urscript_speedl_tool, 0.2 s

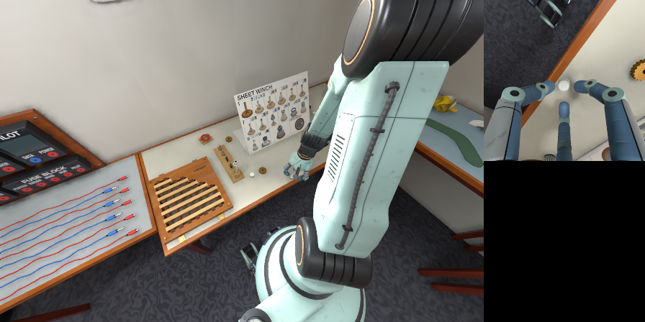R 238 648 360, -1 100 0, -56 -1 83, 34, tips 0 -25 147, 21 13 147, -22 12 147. Base. Camera 693, 0 83 55, 100 0 0

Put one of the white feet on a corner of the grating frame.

speedl(in_tool([0.002, -0.007, 0.064, 0.00, 0.00, 0.00]), a=5)
rq_move(195)
set_thumb([0.000, 0.000, 0.000])
set_index([0.000, 0.000, 0.000])
set_middle([0.000, 0.000, 0.000])
set_base([0.000, 0.000, 0.00])
